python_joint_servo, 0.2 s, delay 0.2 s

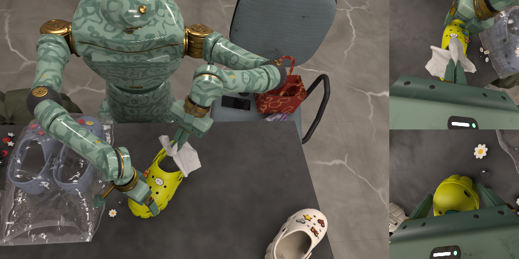R joints 128 2 -91 53 -109 92 63, 738 30 812, 21 25 -94, -60 -73 -33, 105. L joints 135 46 -75 108 127 -99 -123, 617 138 940, 42 -35 -84, -64 -77 0, 3. Torso joints 46. Camera 987 73 1698, -48 14 -87, 8 99 11
right.servo_j([2.229, 0.042, -1.581, 0.921, -1.901, 1.603, 1.094])
right.gripper.move(0.105)
left.servo_j([2.359, 0.798, -1.303, 1.891, 2.214, -1.732, -2.141])
left.gripper.move(0.003)
torso.move(0.046)

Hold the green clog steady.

right.servo_j([2.227, 0.046, -1.580, 0.929, -1.901, 1.600, 1.099])
right.gripper.move(0.096)
left.servo_j([2.179, 0.819, -1.301, 1.985, 1.980, -1.591, -2.159])
left.gripper.move(0.005)
